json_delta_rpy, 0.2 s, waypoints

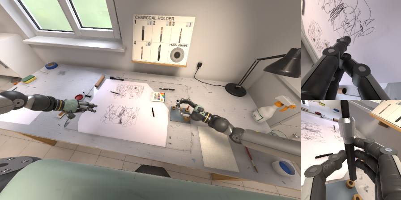R 523 -118 159, 50 87 -5, 78 -42 47, 10, tips 0 -15 144, 23 12 146, 0 13 146, -23 13 146. L 442 444 112, 42 -47 -77, -52 57 -64, 0, tips 0 -26 137, 23 -9 156, 0 -34 157, -23 -9 156. Base. Camera 129 11 651, 63 8 -77, 13 -99 0

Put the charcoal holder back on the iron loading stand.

{"right": {"position": {"x": -14.9, "y": -77.6, "z": -25.0}, "rotation": {"roll": 15.4, "pitch": 20.3, "yaw": -0.5}, "grip": 0.00, "thumb": {"thumb_x": 0.0, "thumb_y": 21.0, "thumb_z": -10.2}, "index": {"index_x": 0.0, "index_y": -10.5, "index_z": -4.5}, "middle": {"middle_x": 0.0, "middle_y": -12.4, "middle_z": -5.2}, "ring": {"ring_x": 0.0, "ring_y": -11.5, "ring_z": -4.5}}, "left": {"position": {"x": -0.9, "y": 0.0, "z": -0.2}, "thumb": {"thumb_x": 0.0, "thumb_y": -6.0, "thumb_z": -6.1}, "index": {"index_x": 0.0, "index_y": 0.1, "index_z": 0.0}, "middle": {"middle_x": 0.0, "middle_y": 12.2, "middle_z": -2.2}, "ring": {"ring_x": 0.0, "ring_y": 0.5, "ring_z": -0.5}}, "base": {"forward": 0.1, "left": 0.3, "turn_left": 0.0}}
